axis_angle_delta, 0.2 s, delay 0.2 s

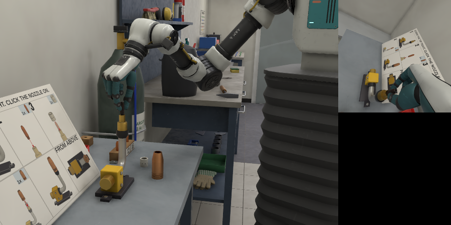R 488 -379 1039, -1 -1 -100, 100 -1 -1, 0, tips 16 36 124, 16 57 126, 7 44 66, -10 40 58, -21 40 53. Base. Camera 1182 363 1256, -75 -62 -23, -64 77 2

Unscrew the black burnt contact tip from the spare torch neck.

position: 0.0 0.0 0.0; rotation: 0.01 0.00 1.00 47.2; thumb: 0.0 1.2 -0.3; index: 0.2 -1.1 -0.4; middle: 0.0 0.1 -0.3; ring: 0.0 0.1 -0.2; little: 0.0 0.1 -0.1
base: 0.0 0.0 0.0
